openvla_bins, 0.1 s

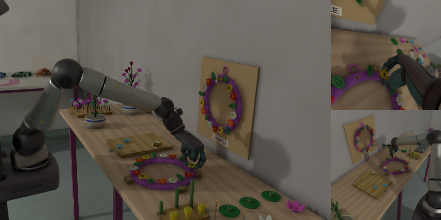R 99 201 1159, -4 96 27, 94 13 -33, 24, tips 14 27 125, 24 67 126, 6 67 125, -10 43 56, -22 42 51. Base. Camera 557, 3 -96 -26

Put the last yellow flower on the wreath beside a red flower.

128 130 128 128 128 128 25 128 128 128 128 128 128 128 128 128 128 128 128 128 128 128 128 128 128
